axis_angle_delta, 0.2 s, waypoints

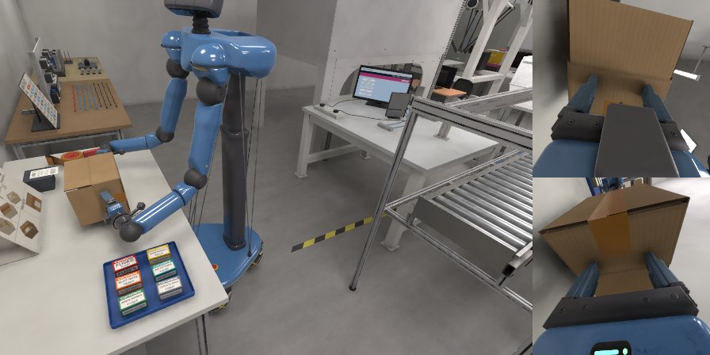R 522 -145 130, 24 97 -2, 5 1 100, 82. L 522 152 133, 24 -97 0, 5 1 100, 82. Base. Camera 474 1246 870, -46 -71 -53, -86 51 6

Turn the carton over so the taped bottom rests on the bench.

right position: 0.2 0.3 -0.1; rotation: 0.00 -0.99 0.17 17.5; gripper: 8.2
left position: 0.2 -0.4 -0.3; rotation: 0.06 -0.98 -0.17 18.0; gripper: 8.2
base: 0.0 0.0 0.0
